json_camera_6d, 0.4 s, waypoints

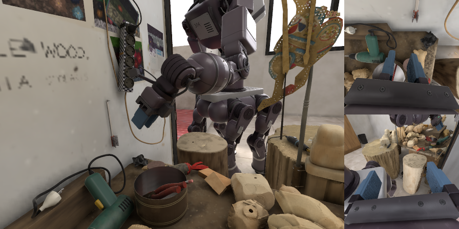R 107 -265 1197, 24 31 -92, -97 2 -25, 94. L -86 19 509, -58 74 34, 47 -3 88, 28. Camera 342, -6 -96 -26
{"right": {"position": [0.107, -0.265, 1.197], "rotation": [0.059, -0.950, -0.307, -0.968, 0.020, -0.249], "gripper": 0.094}, "left": {"position": [-0.086, 0.019, 0.509], "rotation": [-0.662, -0.674, 0.329, 0.471, -0.033, 0.881], "gripper": 0.028}}

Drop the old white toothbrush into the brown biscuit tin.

{"right": {"position": [0.107, -0.265, 1.197], "rotation": [0.059, -0.950, -0.307, -0.968, 0.020, -0.249], "gripper": 0.094}, "left": {"position": [-0.128, -0.021, 0.538], "rotation": [-0.459, -0.889, -0.007, 0.388, -0.208, 0.898], "gripper": 0.028}}
